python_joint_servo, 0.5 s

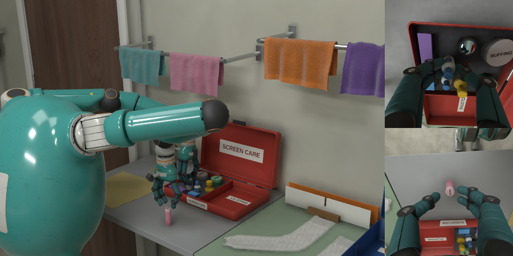R joints 92 81 -102 142 75 -64 -7, 278 -239 90, 0 0 -100, 0 100 0, 32, tips 0 -25 145, 12 24 147, -12 24 147. L joints 107 -3 -114 35 -54 68 52, 511 -127 63, 0 0 -100, 100 0 0, 17, tips 0 19 145, 12 -16 147, -12 -15 147. Torso joints 476. Base. Camera -788 -1342 846, 70 64 -31, 67 -74 -4
right.servo_j([1.603, 1.407, -1.783, 2.487, 1.302, -1.122, -0.122])
right.gripper.move(0.032)
right.move_thumb(0.000, -0.025, 0.145)
right.move_index(0.012, 0.024, 0.147)
right.move_middle(-0.012, 0.024, 0.147)
left.servo_j([1.866, -0.057, -1.981, 0.609, -0.936, 1.180, 0.904])
left.gripper.move(0.017)
left.move_thumb(0.000, 0.019, 0.145)
left.move_index(0.012, -0.016, 0.147)
left.move_middle(-0.012, -0.015, 0.147)
torso.move(0.476)
base.move(0.000, 0.000, 0.000)

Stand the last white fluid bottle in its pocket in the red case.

left.servo_j([1.843, -0.075, -1.987, 0.581, -0.943, 1.174, 0.896])
left.gripper.move(0.002)
left.move_thumb(0.000, 0.010, 0.142)
left.move_index(0.012, -0.008, 0.144)
left.move_middle(-0.012, -0.009, 0.145)
